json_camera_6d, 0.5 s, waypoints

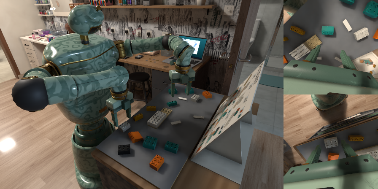R -86 111 766, 4 86 51, 67 -40 63, 66. L 191 -6 849, 4 86 51, 99 -11 10, 66. Base. Camera 544, -5 -86 -51
{"right": {"position": [-0.086, 0.111, 0.766], "rotation": [-0.741, -0.317, 0.592, 0.671, -0.398, 0.626], "gripper": 0.066}, "left": {"position": [0.191, -0.006, 0.849], "rotation": [-0.143, -0.502, 0.853, 0.989, -0.108, 0.102], "gripper": 0.066}, "base": [0.000, 0.000, 0.000]}

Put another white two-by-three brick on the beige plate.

{"right": {"position": [-0.086, 0.111, 0.766], "rotation": [-0.741, -0.317, 0.592, 0.671, -0.398, 0.626], "gripper": 0.066}, "left": {"position": [0.286, -0.029, 0.910], "rotation": [-0.661, -0.364, 0.656, 0.749, -0.370, 0.550], "gripper": 0.066}, "base": [0.000, 0.000, 0.000]}
